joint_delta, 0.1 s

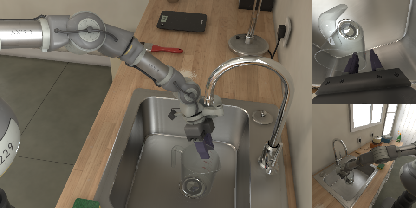R joints -42 97 -35 45 23 31 44, 654 256 125, 37 -18 -91, 26 96 -8, 35. Torso joints 360. Camera 632 -496 980, -14 73 -67, 98 19 0

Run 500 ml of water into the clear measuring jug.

R501503499494500504502500
